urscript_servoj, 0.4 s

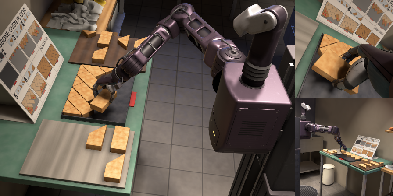R joints 95 74 -122 118 36 -58 96, 460 -327 879, 3 6 -100, 88 -47 0, 49, tips 13 9 105, 20 71 106, 5 71 106, -8 35 47, -18 35 43. Torso joints 666. Base. Camera 397 815 1876, -7 -75 -65, -100 2 8
servoj([1.6524, 1.2873, -2.1240, 2.0583, 0.6276, -1.0207, 1.6758])
rq_move(100)
set_thumb([0.013, 0.009, 0.105])
set_index([0.020, 0.071, 0.106])
set_middle([0.005, 0.071, 0.106])
set_ring([-0.008, 0.035, 0.047])
set_little([-0.018, 0.035, 0.043])
set_torso([0.666])
set_base([0.000, 0.000, 0.0000])

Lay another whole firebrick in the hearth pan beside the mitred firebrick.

servoj([1.6390, 1.4677, -2.0725, 1.8678, 0.7211, -0.9282, 1.5710])
rq_move(147)
set_thumb([0.014, 0.031, 0.101])
set_index([0.019, 0.060, 0.105])
set_middle([0.005, 0.058, 0.103])
set_little([-0.018, 0.034, 0.044])
set_base([0.000, 0.000, -0.0002])
